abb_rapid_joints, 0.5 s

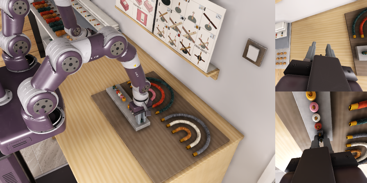R joints -3 45 34 81 -1 19 -87, 461 -170 49, 1 0 -100, 100 0 1, 18. L joints 15 18 36 116 0 -34 -34, 483 299 203, 67 18 -72, -18 -90 -39, 36. Torso joints 764. Base. Camera 36 -864 973, 37 64 -67, 86 -50 0
T_ROB_R: MoveAbsJ [-2.8,44.7,34.3,81.4,-0.7,19.1,-86.6], vmax, fine, tool0;
T_ROB_R: g_MoveTo 18.0;
T_ROB_L: MoveAbsJ [14.7,18.0,35.9,116.0,0.0,-34.2,-34.4], vmax, fine, tool0;
T_ROB_L: g_MoveTo 35.7;
Set_torso [764.4];
Set_base [0.0,0.0,0.0];

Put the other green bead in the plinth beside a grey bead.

T_ROB_R: MoveAbsJ [-2.9,44.6,34.3,81.4,-0.7,19.2,-86.5], vmax, fine, tool0;
T_ROB_R: g_MoveTo 31.0;
T_ROB_L: MoveAbsJ [14.7,18.0,35.9,116.0,0.0,-34.1,-34.3], vmax, fine, tool0;
Set_base [0.1,0.1,0.0];
